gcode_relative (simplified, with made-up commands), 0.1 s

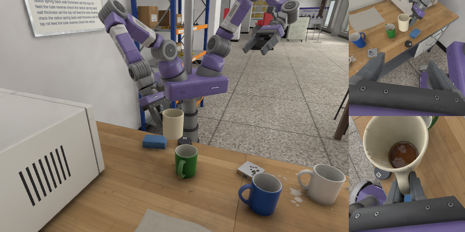R 437 -337 131, 43 23 -87, 48 -88 1, 18. L 421 87 385, 7 -77 -63, -100 -2 -8, 94. Camera 1128 -570 522, -83 34 -44, 38 92 0

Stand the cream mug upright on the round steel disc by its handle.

T1 G91 G1 X-2.2 Y2.0 Z-2.9 A0.1 B0.1 C3.9 S0.3
